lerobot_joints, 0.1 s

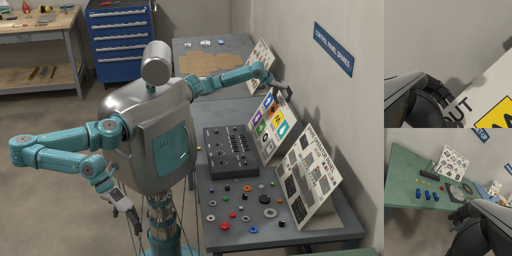R joints 75 116 -68 140 82 -55 31, 308 -417 319, 0 0 -100, 100 0 0, 96, tips 15 -12 123, 21 106 124, 4 106 125. L joints -43 49 72 105 52 -69 19, 243 707 261, 10 9 -99, -69 -71 -14, 34, tips 15 -22 124, 24 -71 125, 6 -71 125. Torso joints 415. Base. Camera 1179 -1004 1304, -58 62 -53, 76 65 -6
{"right_j1.pos": 75.4, "right_j2.pos": 116.3, "right_j3.pos": -67.8, "right_j4.pos": 139.6, "right_j5.pos": 82.0, "right_j6.pos": -55.0, "right_j7.pos": 30.6, "right_grip.pos": 100, "right_thumb_x.pos": 15.1, "right_thumb_y.pos": -12.0, "right_thumb_z.pos": 123.1, "right_index_x.pos": 21.2, "right_index_y.pos": 105.7, "right_index_z.pos": 124.2, "right_middle_x.pos": 4.1, "right_middle_y.pos": 106.3, "right_middle_z.pos": 125.3, "left_j1.pos": -43.1, "left_j2.pos": 48.5, "left_j3.pos": 72.0, "left_j4.pos": 105.2, "left_j5.pos": 52.3, "left_j6.pos": -69.3, "left_j7.pos": 19.2, "left_grip.pos": 36, "left_thumb_x.pos": 15.2, "left_thumb_y.pos": -22.0, "left_thumb_z.pos": 124.5, "left_index_x.pos": 23.9, "left_index_y.pos": -71.5, "left_index_z.pos": 125.4, "left_middle_x.pos": 5.9, "left_middle_y.pos": -70.9, "left_middle_z.pos": 125.3, "t1.pos": 415.3, "forward.pos": 0.0, "left.pos": 0.0, "turn_left.pos": 0.0}

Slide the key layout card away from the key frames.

{"right_j1.pos": 75.4, "right_j2.pos": 116.3, "right_j3.pos": -67.9, "right_j4.pos": 139.6, "right_j5.pos": 81.9, "right_j6.pos": -54.9, "right_j7.pos": 30.6, "right_grip.pos": 100, "right_thumb_x.pos": 15.0, "right_thumb_y.pos": -11.9, "right_thumb_z.pos": 123.1, "right_index_x.pos": 21.2, "right_index_y.pos": 105.6, "right_index_z.pos": 124.3, "right_middle_x.pos": 4.0, "right_middle_y.pos": 106.1, "right_middle_z.pos": 125.3, "left_j1.pos": -43.9, "left_j2.pos": 47.7, "left_j3.pos": 70.9, "left_j4.pos": 105.5, "left_j5.pos": 51.9, "left_j6.pos": -67.6, "left_j7.pos": 19.7, "left_grip.pos": 36, "left_thumb_x.pos": 15.3, "left_thumb_y.pos": -22.1, "left_thumb_z.pos": 124.5, "left_index_x.pos": 23.8, "left_index_y.pos": -71.2, "left_index_z.pos": 125.5, "left_middle_x.pos": 5.9, "left_middle_y.pos": -70.6, "left_middle_z.pos": 124.8, "t1.pos": 415.8, "forward.pos": 0.0, "left.pos": -0.2, "turn_left.pos": 0.0}
